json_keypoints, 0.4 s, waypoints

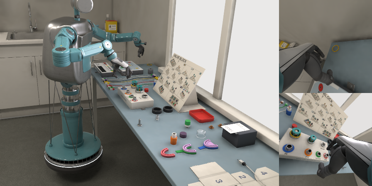R 450 -309 164, 0 0 -100, 100 0 0, 35, tips 15 12 111, 15 82 112, 6 44 74. L 478 536 101, -1 0 -100, -21 -98 0, 35, tips 15 -13 111, 15 -81 112, 6 -44 74. Base. Camera 732 -1967 716, -9 93 -36, 99 11 3
{"right": {"points": [450.8, -309.3, 283.9, 422.8, -309.0, 164.0, 478.0, -309.0, 163.8], "thumb": [15.2, 12.4, 110.9], "index": [15.3, 81.6, 111.7], "middle": [6.0, 43.6, 73.9]}, "left": {"points": [478.3, 535.9, 221.3, 472.0, 508.9, 101.4, 483.3, 562.3, 101.2], "thumb": [15.4, -12.6, 110.9], "index": [15.3, -80.8, 111.8], "middle": [6.2, -43.6, 73.8]}, "base": [0.0, 0.0, 0.000]}

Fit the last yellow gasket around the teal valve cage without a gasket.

{"right": {"points": [450.9, -309.5, 283.9, 423.1, -309.3, 164.0, 477.9, -309.1, 163.9], "thumb": [14.9, 12.6, 110.6], "index": [15.3, 81.6, 111.8], "middle": [6.1, 43.8, 73.4]}, "left": {"points": [551.7, 638.8, 201.4, 545.4, 611.8, 81.5, 557.0, 665.6, 81.4], "thumb": [14.6, -11.9, 111.0], "index": [15.3, -80.8, 111.7], "middle": [6.2, -43.6, 74.6]}, "base": [0.0, -0.3, 0.000]}
